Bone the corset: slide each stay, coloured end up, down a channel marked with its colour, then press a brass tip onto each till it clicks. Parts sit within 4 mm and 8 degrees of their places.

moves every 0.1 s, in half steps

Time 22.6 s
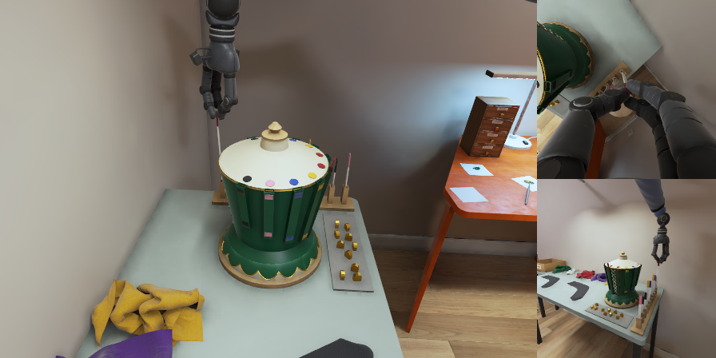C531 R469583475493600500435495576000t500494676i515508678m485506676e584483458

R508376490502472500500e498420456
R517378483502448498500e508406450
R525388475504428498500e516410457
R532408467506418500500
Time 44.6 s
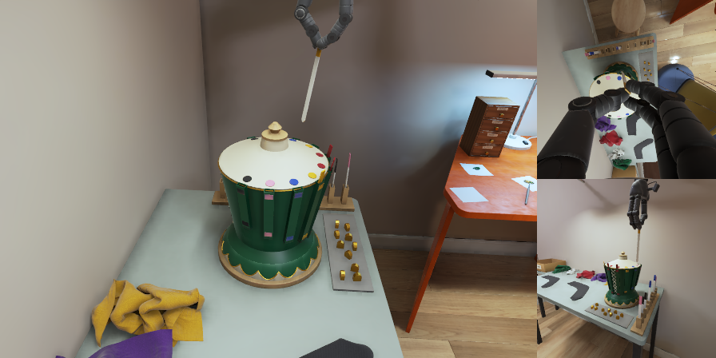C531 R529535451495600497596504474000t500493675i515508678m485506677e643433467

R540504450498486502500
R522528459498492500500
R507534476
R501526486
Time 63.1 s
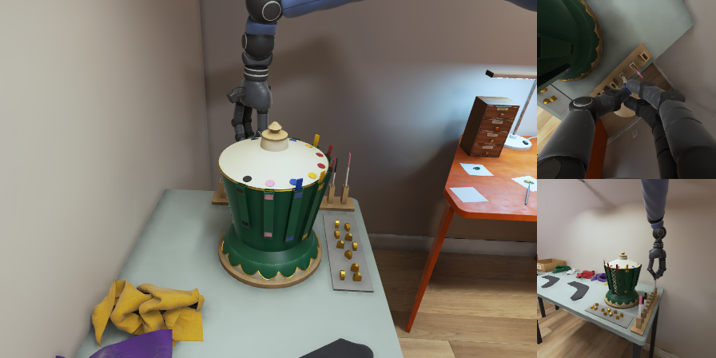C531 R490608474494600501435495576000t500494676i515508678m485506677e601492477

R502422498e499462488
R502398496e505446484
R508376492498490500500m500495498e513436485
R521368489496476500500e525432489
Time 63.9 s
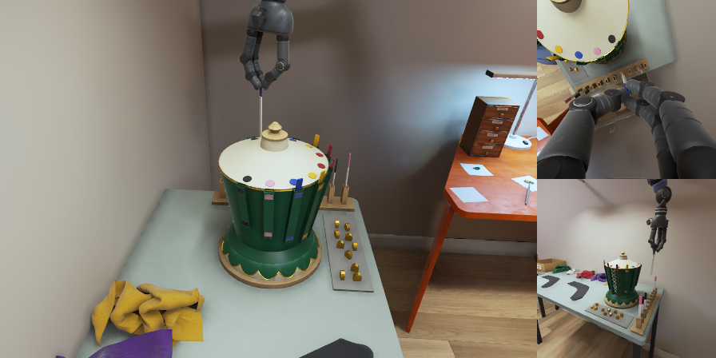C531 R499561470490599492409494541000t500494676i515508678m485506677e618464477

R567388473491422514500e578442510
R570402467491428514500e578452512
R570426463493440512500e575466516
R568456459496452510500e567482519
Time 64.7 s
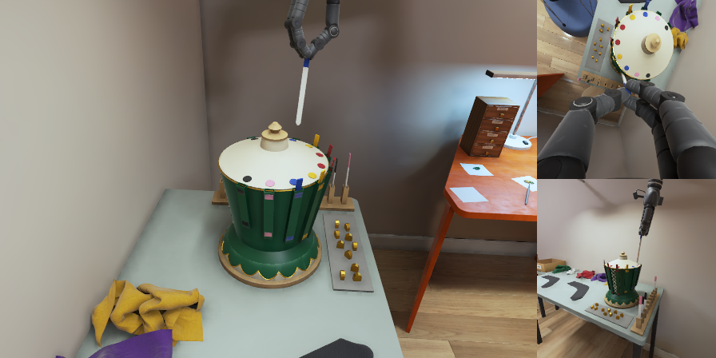C531 R522543458487596477405481477000t500494676i515508678m485506677e645454484

R500512492
R500504494
hold
Ri500492496
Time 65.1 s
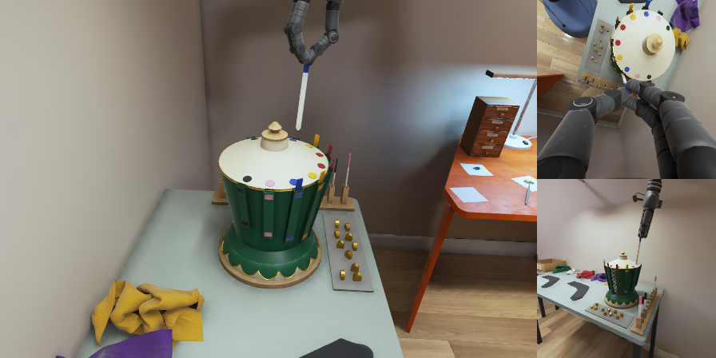C531 R522545457487596477404481477000t500494676i515508678m485506677e645455484

hold
hold
Ri500492497
hold
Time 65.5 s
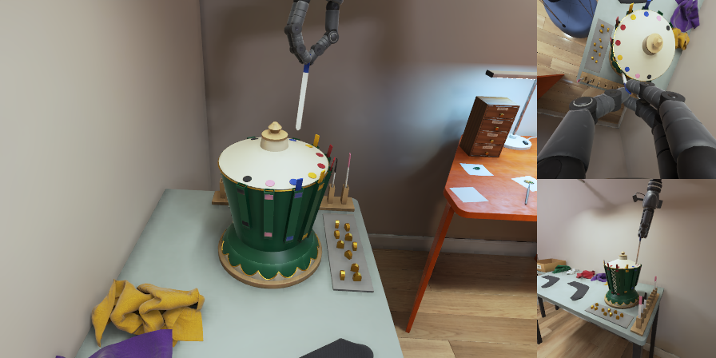C531 R522545457487596477404481477000t500494676i515508678m485506677e645455484

hold
R500506496500498500500
R498516498
R498522498498500500500
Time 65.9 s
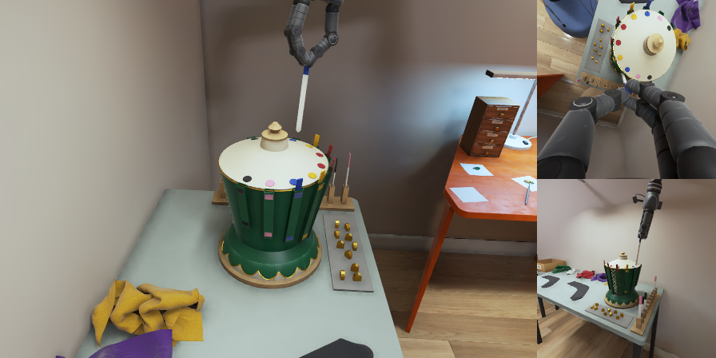C531 R522547457487596476405482476000t500494676i515508678m485506677e644456485

R498522496
R498522494
R498524492
R496534490
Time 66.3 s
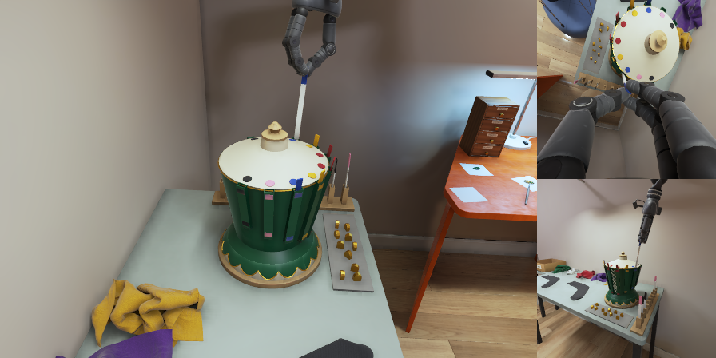C531 R522552457487596475405481477000t500494676i515508678m485506677e643459487

R497548488e491526512
R495566486500500502500e487534513
R495580484e485544517
R495588484e481552517
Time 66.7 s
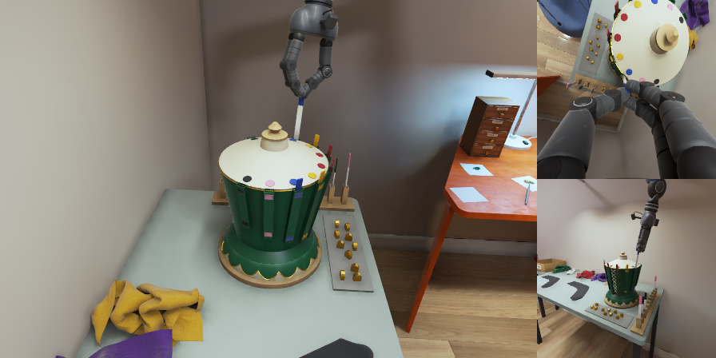C531 R520566455487596475405481477000t500494676i515508678m485506677e641465489

R495586484
R495574484
R495560486
R496542490
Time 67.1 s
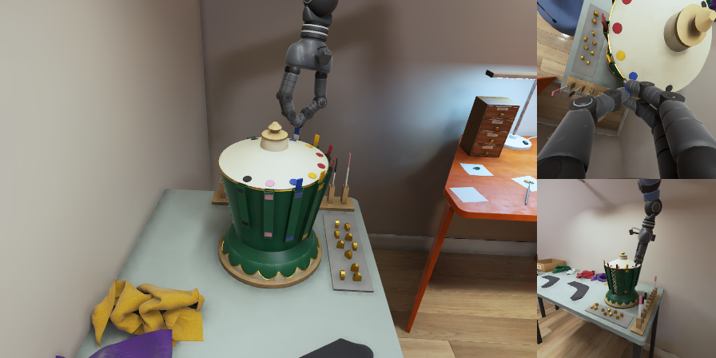C531 R519582452487596475405481477000t500494676i515508678m485506677e637475492

R498528492
hold
hold
hold
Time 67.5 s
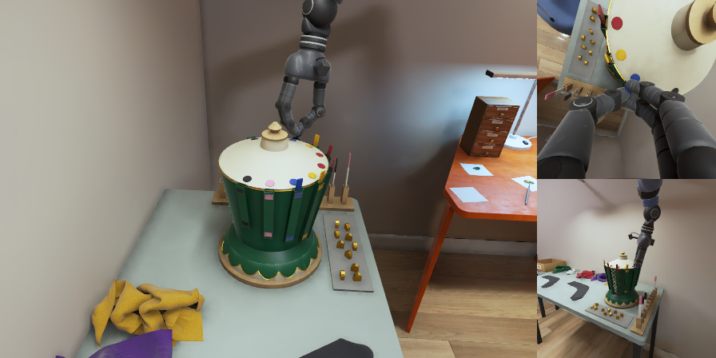C531 R519586452486596475405481477000t500494676i515508678m485506677e636477492

R502498496
R500498496500498500500t500505498i500494498m500496499e494496496
R498498498502482502500t500502499i500498499m500499499
R496498498504468504500t500499500i500501500m500501500
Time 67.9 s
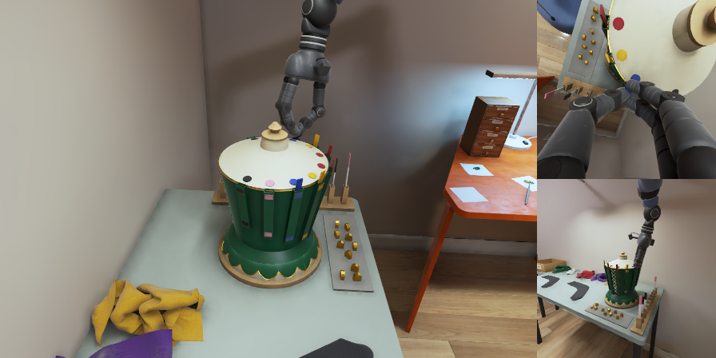C531 R519586452487596475405481475000t500493676i515508678m485506677e635476491

R498498498504470504500t500498500i500502500m500502500
R500492498502482502500t500497500i500503500m500503500
R502476500t500496500i500504500m500505500
R502460504t500491500i500508499m500508500
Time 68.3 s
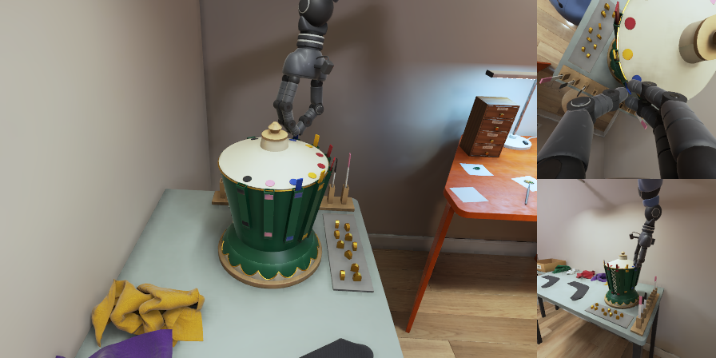C531 R519585452489596474412479458000t500490676i515512678m485509677e634474490

R493448512500506500500i500506500m500507501
R479446519502516496500i500504500m500506501e487478485
R454462532504536490500t500497501e459484476
R430484541505558486500e433500469
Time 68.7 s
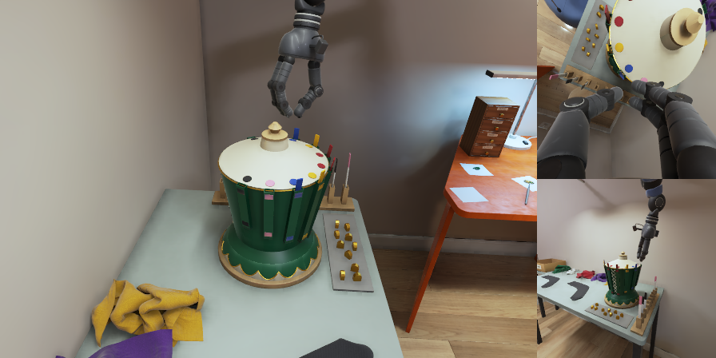C531 R514575457488597477406482470011t500482676i515517678m485516678e632469487

R416512546507578484500e417526470
R414534544509588484500e409538468
R416548540509590488500e409550470
R420556538508590490500e411558468
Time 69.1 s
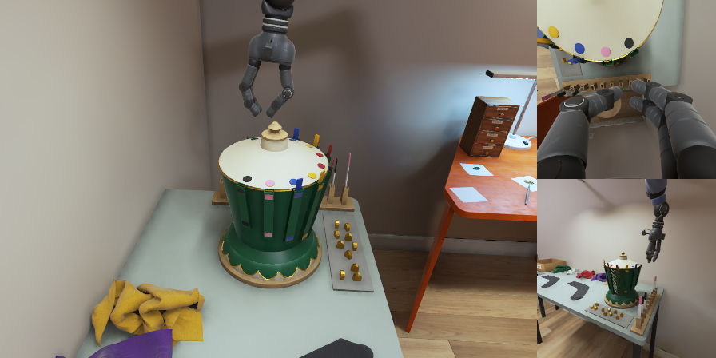C531 R496581467489599488404493527013t500481677i515517678m485517678e614475480

R430564533510586494500e417564470
R441568527510578496500e427566472
R457568520508556498500e445560479
R473562513506532500500
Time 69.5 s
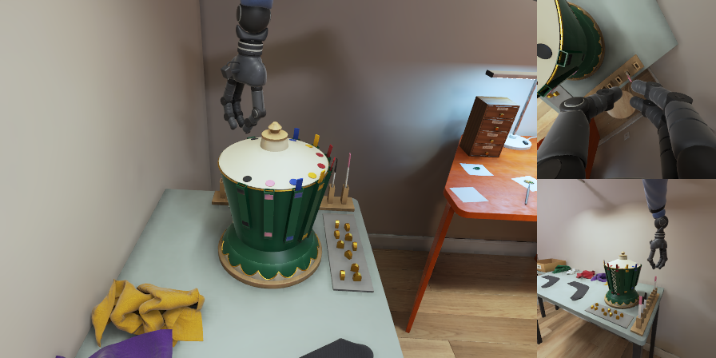C531 R484595474490600499431494572013t500481677i515517678m485517678e600487475

R488546503504514502500
R498530500
R502514498
hold
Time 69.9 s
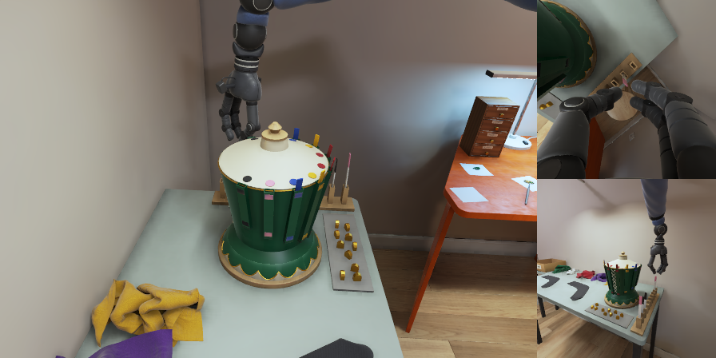C531 R482603475489599501435493576013t500481677i515517678m485517678e598492475

hold
R498512496
R498526498
R500538498500502500500
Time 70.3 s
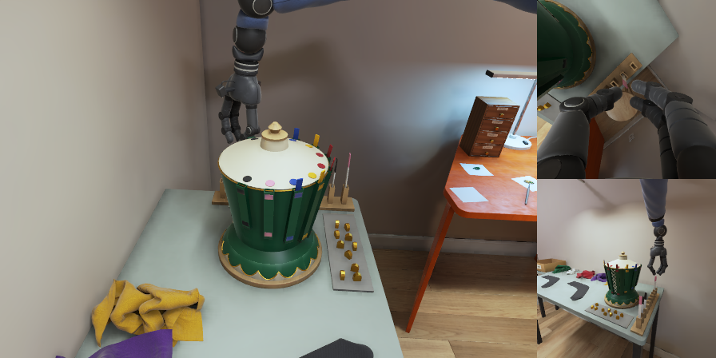C531 R482605475489599501435492576013t500481677i515517678m485517678e597494475

R500538498
R500532496
R500518496
R502508496
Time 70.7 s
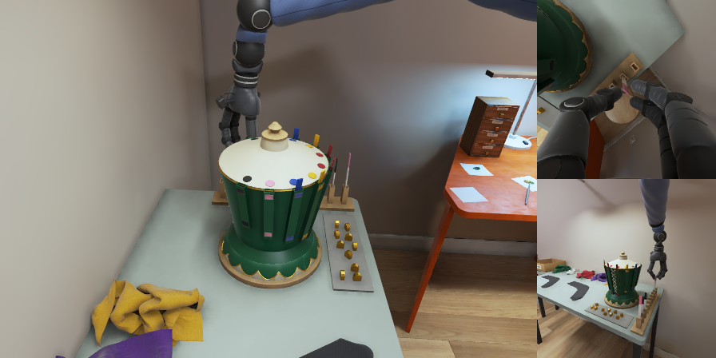C531 R481613475489599501436493577013t500481677i515517678m485517678e597498475

hold
hold
Rt500505500i500496500m500496500
Rt500506500i500495500m500495500
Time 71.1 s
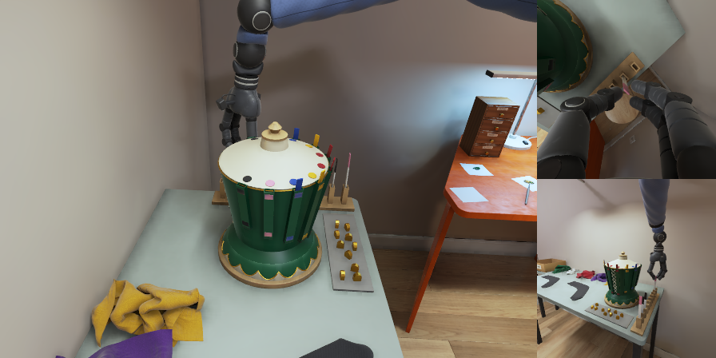C531 R482613475489599501436492577009t500484677i515516678m485515678e597499476

Rt500506500i500495500
Rt500506500i500495500m500495500
Rt500505500i500495500m500495500
Ri500495500m500495500
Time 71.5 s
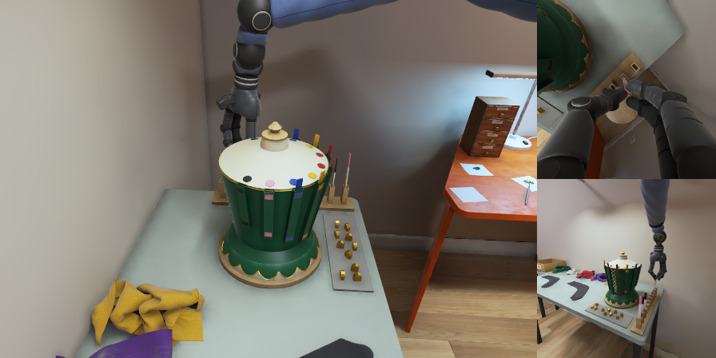C531 R482613475489599501436492577000t500490677i515511678m485510678e597499476

Rt500503498i500498499m500498499
Rt500507497i500496498m500496498
Rt500510496i500494497m500495498
R500494498t500509496i500493497m500494498
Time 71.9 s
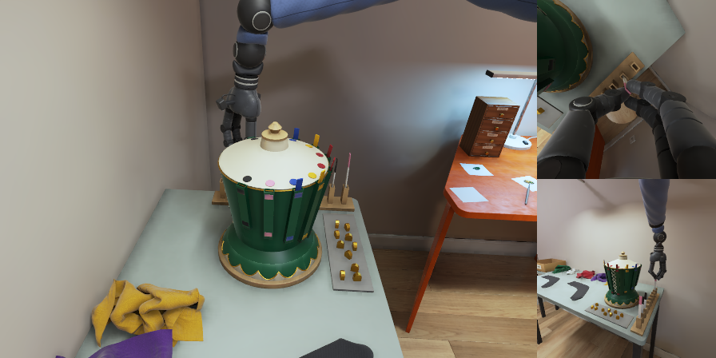C531 R482613475489599501436492577000t500494676i515509678m485507677e597499476

R500478498i500492497m500495498e496490494
R500458496t500507497e498478492
R502428496e502466492
R502404496e503456488
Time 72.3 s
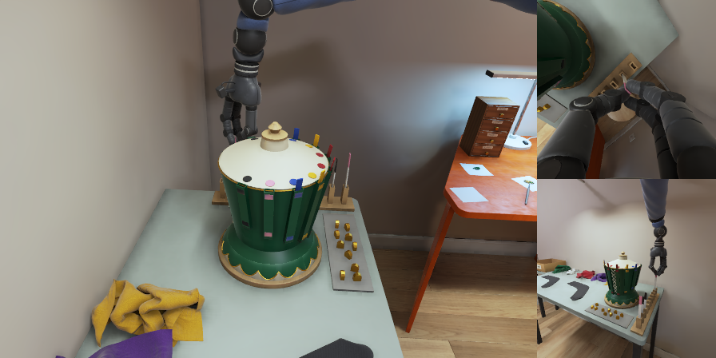C531 R482603475489599501436492577000t500494676i515508678m485506677e598494475

R500382490500496500500e501442482
R499374478500490498500m500495498e495434472
R496372460502478498500e492428464
R495378446506468496500e484428453
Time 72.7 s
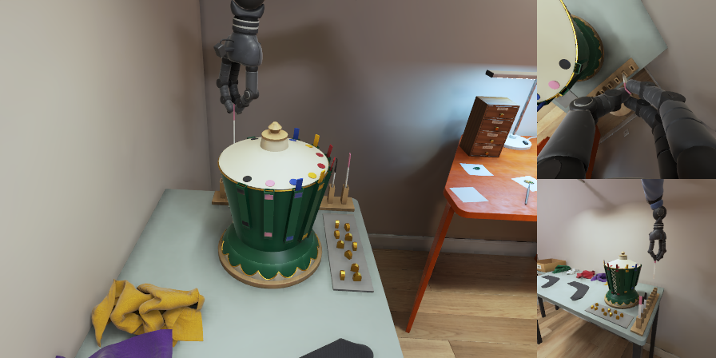C531 R481580471489599500430492571000t500494676i515508678m485506677e600479471

R495386432508456494500e479428443
R496392422508448494500e477426437
R500398412506444494500e479428435
R503404404506442492500e483428431
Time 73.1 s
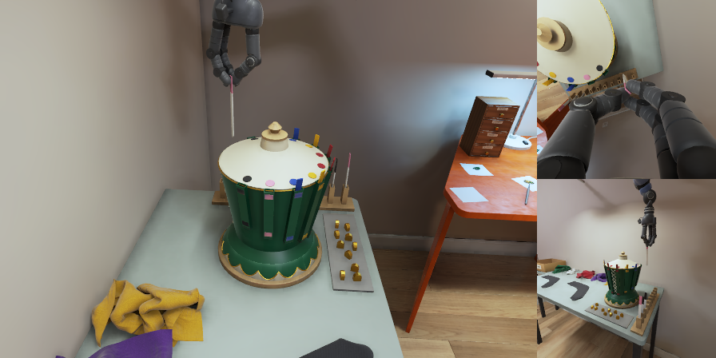C531 R481555453492600503407491537000t500494676i515508678m485506677e598462459

R511420398506444492500i500492497e490416423
R517432393506446492500e496416422
R526444385506444494500e506416422
R530456377504444494500e508426426
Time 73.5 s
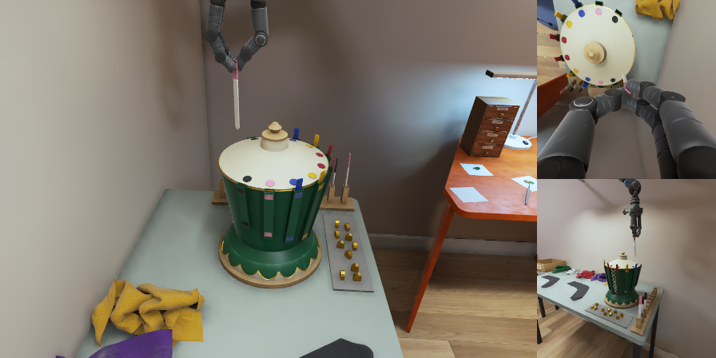C531 R485542431495600505400495497000t500494676i515508678m485506677e598443444

R536466376504444492500
R538476374504444492500
R538486374502444492500
R538494374502446492500e494472450
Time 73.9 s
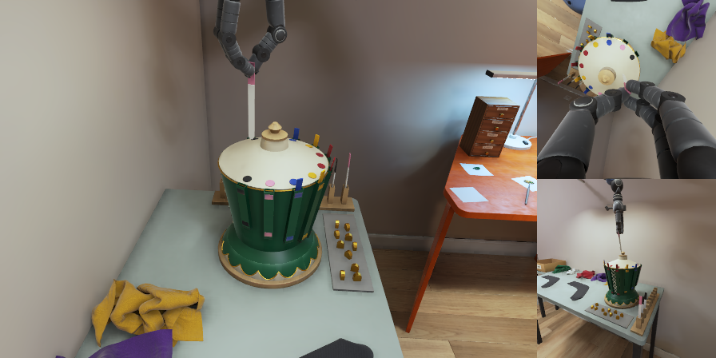C531 R493538405497600507410501457000t500494676i515508678m485506677e600432432

R536508382500458492500e490480455
R531522393500470494500
R524536423500482496500
R516546453498492498500
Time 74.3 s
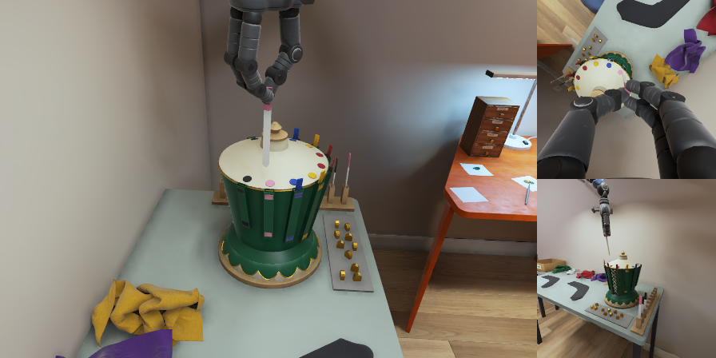C531 R499543386500600508420505440000t500494676i515508678m485506677e598429424

R507542480498498500500
R502528494
R502514498
hold
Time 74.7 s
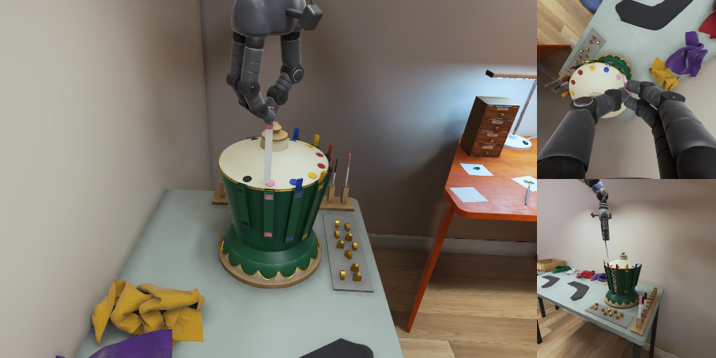C531 R499549385499600507420504440000t500494676i515508678m485506677e596432427

hold
hold
hold
hold
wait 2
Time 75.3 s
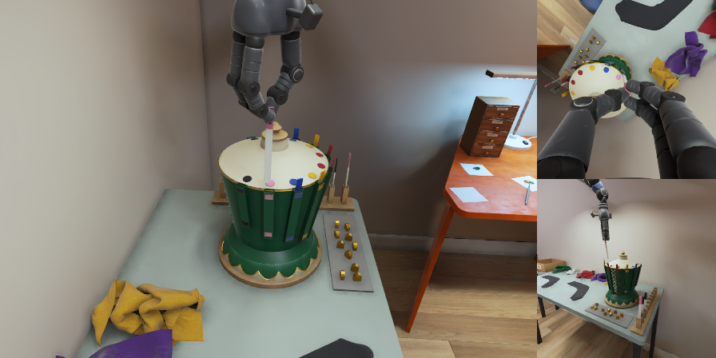C531 R499549385499600507420504440000t500494676i515508678m485506677e596432427

hold
R502506498500500498500
R504518500e490510498
R504524502500500498500
R502524502500500498500
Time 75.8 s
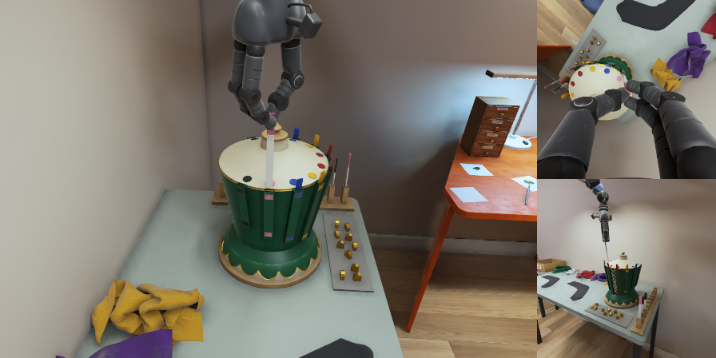C531 R500552386501600507420505440000t500494676i515508678m485506677e595434427

R500526502
R500532502
R502548506
R502564508e477536519
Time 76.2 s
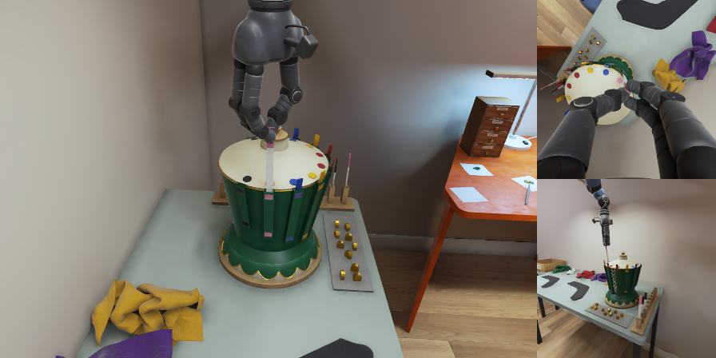C531 R500558387501600507420505440000t500494676i515508678m485506677e593438429

R504580510e473544521
R503588512e471550523
R501584512e473550523
R502568510
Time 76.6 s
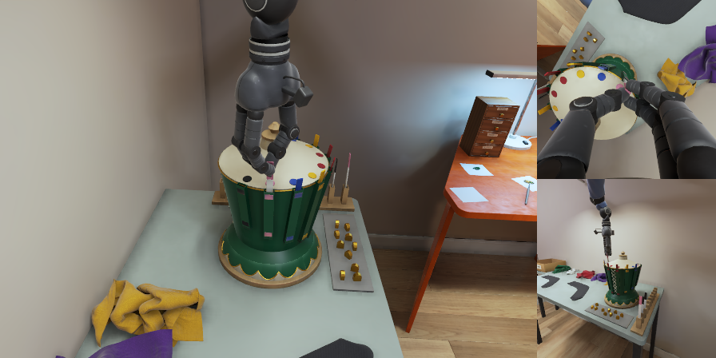C531 R500578391502600507420506440000t500494676i515508678m485506677e587447434

R504548504
R504530502
R502514500t500507497i500491496
R500502498
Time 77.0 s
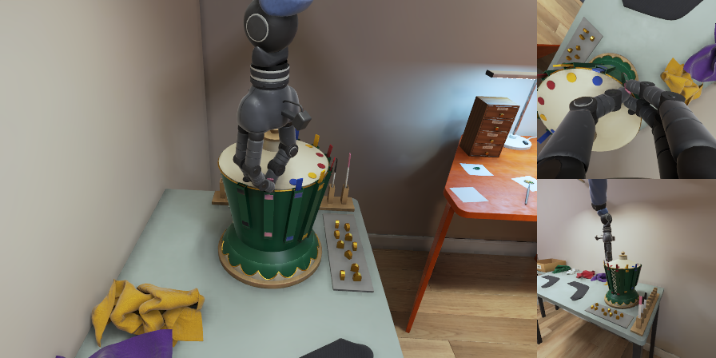C531 R501586392501600507420505440000t500494676i515508678m485506677e585451436

hold
hold
R498500496500482498500t500505498i500493497m500497499
R498500496500466494500t500502499i500498499m500499499
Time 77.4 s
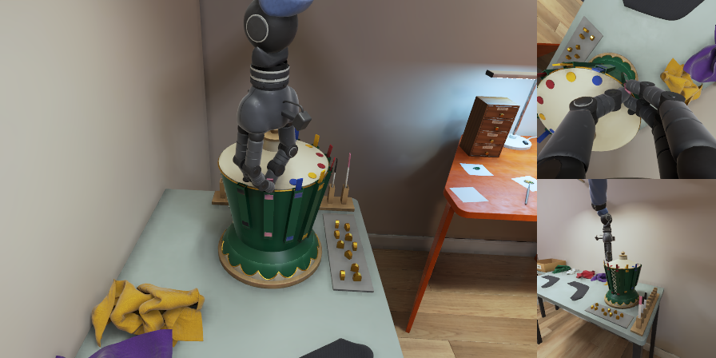C531 R500586392501600507423506436000t500494676i515508678m485506677e585451436

R498498496500470494500t500499500i500501500m500501500e491492478
R498492496500484496500t500498500i500502500m500502500
R498478494500494500500t500497500i500503500m500503500
R500464492500498500500t500496500i500504500m500504500
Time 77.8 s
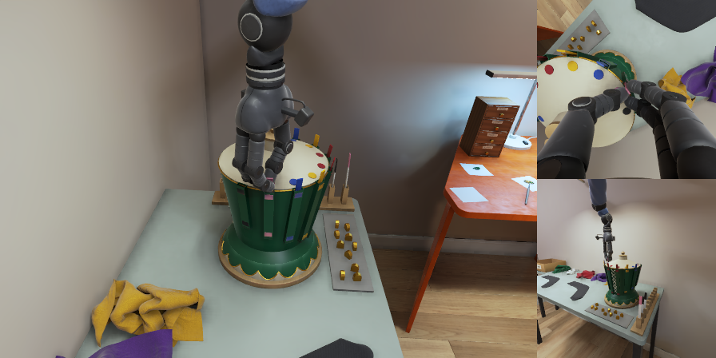C531 R500585392504600507433508426000t500492676i515510678m485507677e585449432

R506450496500498500500t500490500i500508500m500508501
R514444505500496500500i500505500m500507501
R531448530500490498500e541466516
R551460555498482496500i500501500m500503500e556464533
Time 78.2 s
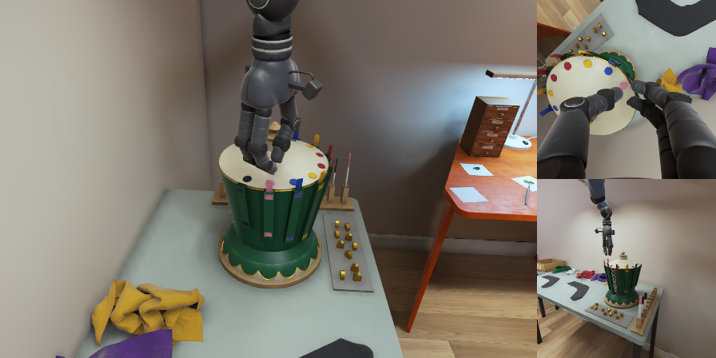C531 R503574394503600507436508423011t500482676i515516678m485515678e591442434

R566474577496466496500e568468547
R574486592496454494500m500501500e571474555
R575498598494446494500e570480553
R571506598494444494500e568482551
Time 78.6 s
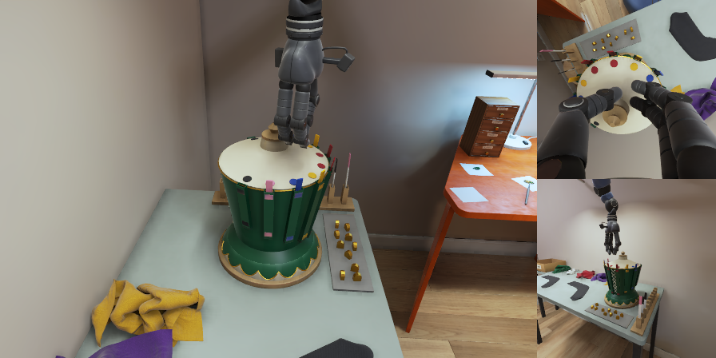C531 R518571412505600505463506407012t500482676i515517678m485517678e607435445

R571512598494442494500e563508569
R569516595494442494500e562538591
R571524600494442494500e563560603
R569530599494442494500e562562595
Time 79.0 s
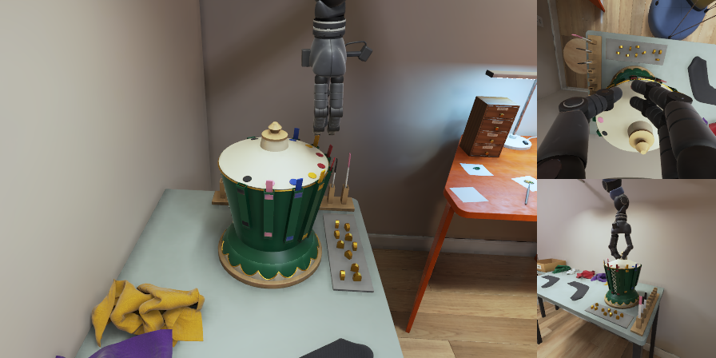C531 R532575433507600502504502400013t500482676i515517678m485517678e622441462

R569534595494442494500e560566589
R568538591494442494500e558556575
R564544589494444496500e557564571
R560550585494446496500e553560563
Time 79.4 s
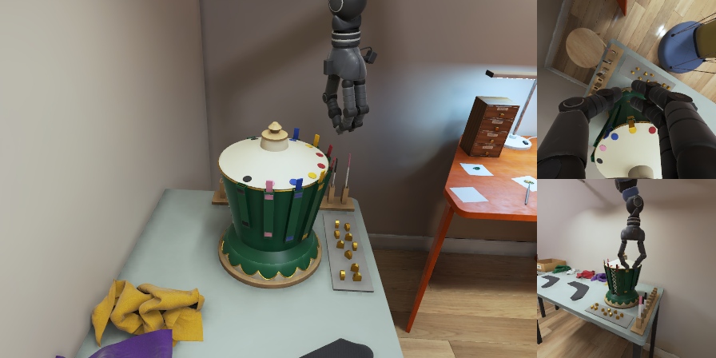C531 R547583454510600500544496410013t500482676i515517678m485517678e636453480

R552556577496458498500e542550548
R543558562496472498500e532552542
R530556539498484498500e520568543
R519552521
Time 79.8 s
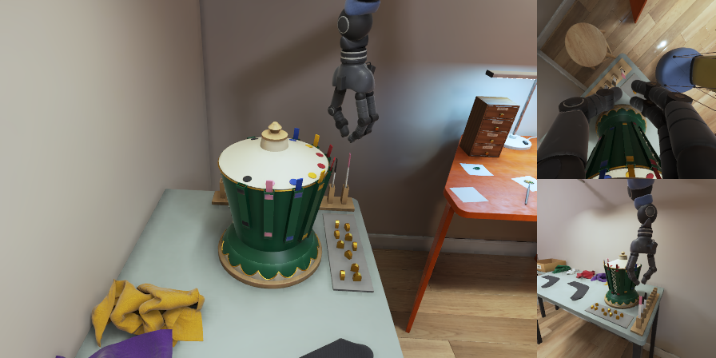C531 R556596467511599499563492423013t500482676i515517678m485517678e643464489

R508538506502498500500
R502524498
R500510496
hold
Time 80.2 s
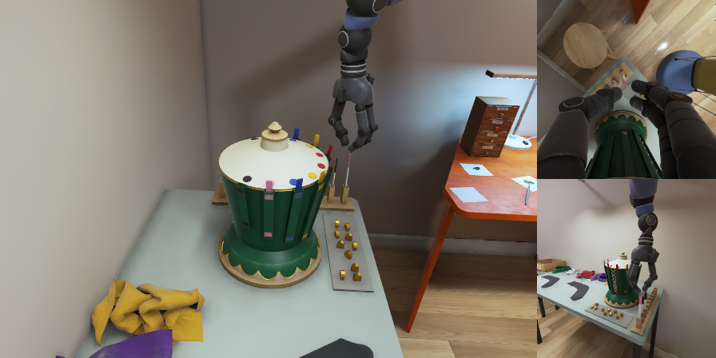C531 R557602468512599499564492424013t500482676i515517678m485517678e643469491

R500498498
hold
hold
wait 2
R500510494
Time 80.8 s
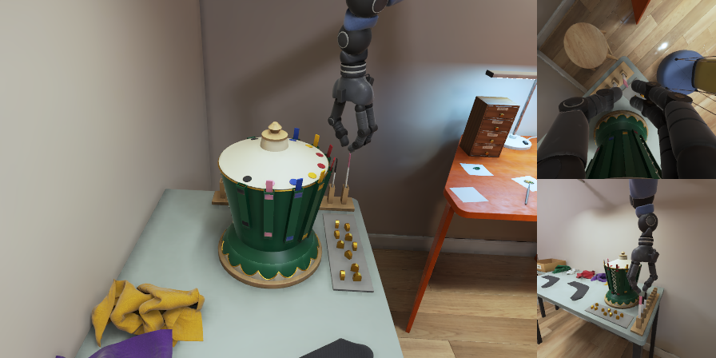C531 R557603469511599499564492424013t500482676i515517678m485517678e643469492

R500524492
R500536494
R500540496
R500532496
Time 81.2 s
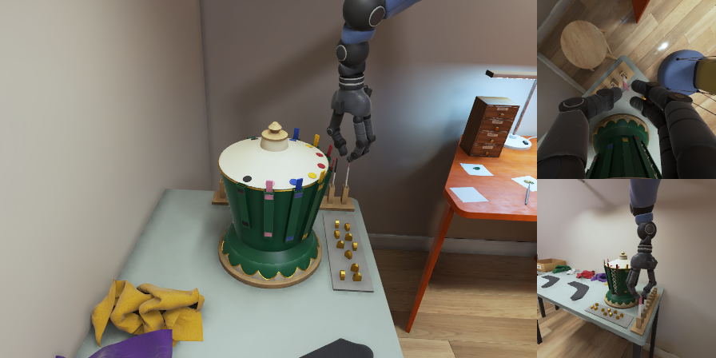C531 R557611468512599499564492424013t500482676i515517678m485517678e641474493

R500520496
R500508496
hold
hold
Rt500504500i500495500m500496500
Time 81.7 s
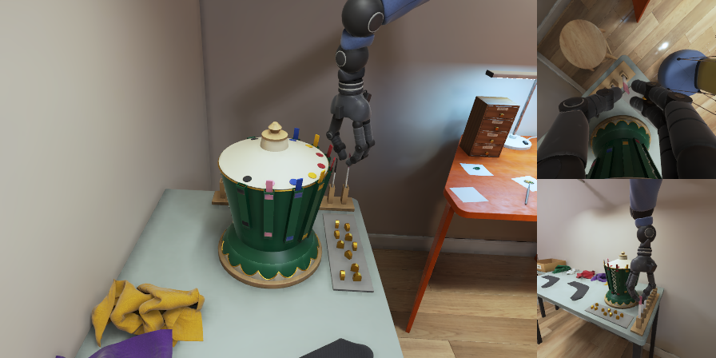C531 R557613468511599499564492424012t500482676i515517678m485517678e640476493

hold
Rt500504500m500495500
Rt500504500i500495500m500495500
Rt500504500i500495500m500495500
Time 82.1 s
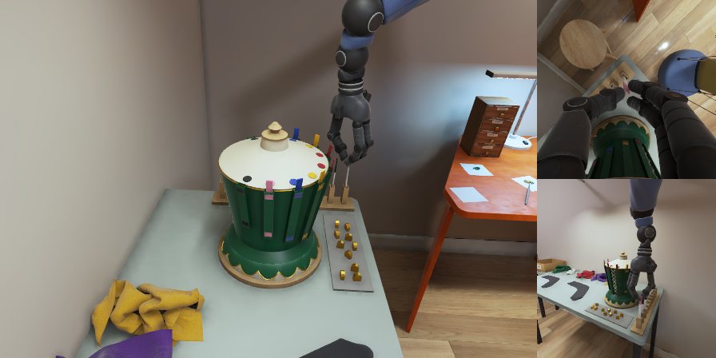C531 R557613468511599499564492424001t500487676i515511678m485511678e640476493

Rt500504500i500495500m500495500
Rt500504500
Rt500502499i500498499m500498499
Rt500505498i500495498m500496498
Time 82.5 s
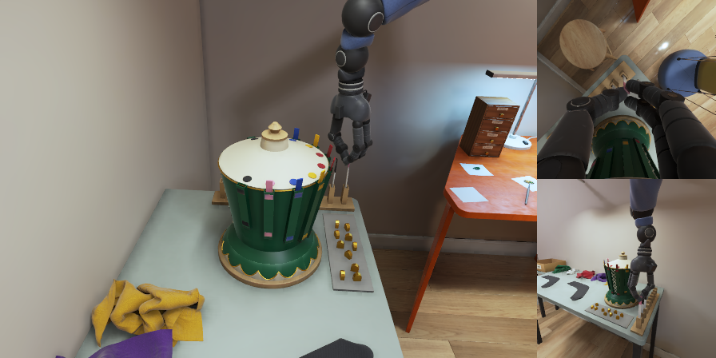C531 R557613468511599499564492424000t500490676i515508678m485507678e640476493

Rt500508496i500492497m500494497
Ri500493497
R500488496i500493497m500495498e502492498
R500470496
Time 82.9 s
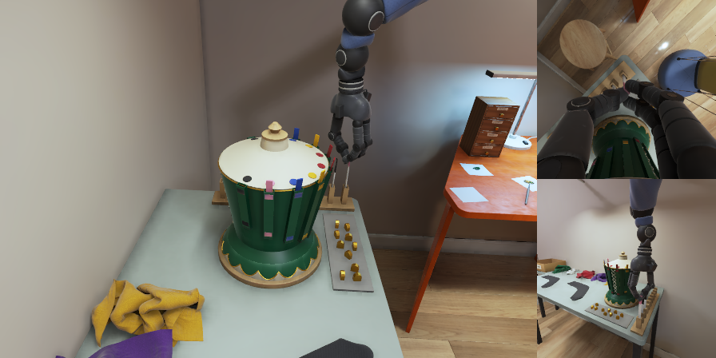C531 R557611468511599499564492424000t500492675i515506678m485504676e640475493

R500442496
R502416496
R500392498500496502500e529446485
R500378496498488502500e529434477
